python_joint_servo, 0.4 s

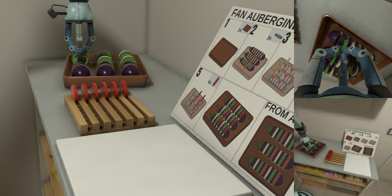R joints -24 34 94 -11 51 -46, 469 184 94, -4 -13 -99, 21 97 -14, 4, tips 0 -13 147, 6 6 145, -7 6 145. Torso joints 289. Base. Camera 246 -970 346, 34 88 -33, 93 -36 2
arm.servo_j([-0.417, 0.591, 1.643, -0.198, 0.893, -0.811])
arm.gripper.move(0.004)
arm.move_thumb(0.000, -0.013, 0.147)
arm.move_index(0.006, 0.006, 0.145)
arm.move_middle(-0.007, 0.006, 0.145)
torso.move(0.289)
base.move(0.000, 0.000, 0.000)

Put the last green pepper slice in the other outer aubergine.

arm.servo_j([-0.416, 0.619, 1.649, -0.205, 0.857, -0.803])
arm.gripper.move(0.000)
arm.move_thumb(0.000, -0.012, 0.146)
arm.move_index(0.006, 0.006, 0.144)
arm.move_middle(-0.006, 0.006, 0.144)
